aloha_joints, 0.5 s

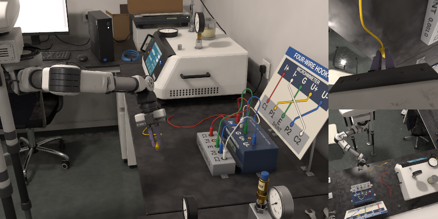R joints 70 107 -105 117 -104 83 -23, 689 -208 77, 12 -42 -90, 93 -27 24, 11. Torso joints 621. Camera 418 -1430 804, 22 88 -42, 97 -24 -1
[1.230, 1.868, -1.830, 2.035, -1.813, 1.441, -0.409, 0.10, 0.621]

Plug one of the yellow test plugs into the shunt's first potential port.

[1.412, 1.696, -1.694, 2.022, -2.129, 1.176, 0.123, 0.00, 0.621]
